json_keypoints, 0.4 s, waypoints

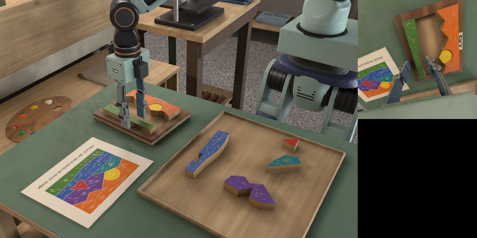R 574 -295 53, 0 1 -100, -100 0 0, 50. Base. Camera 1167 304 601, -66 -50 -56, -60 80 0
{"arm": {"points": [573.8, -295.6, 172.6, 608.5, -294.9, 52.6, 538.9, -294.8, 52.6]}, "base": [0.0, 0.0, 0.000]}

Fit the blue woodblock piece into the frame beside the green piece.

{"arm": {"points": [567.5, -262.1, 199.5, 601.3, -252.9, 79.6, 533.8, -269.6, 79.5]}}
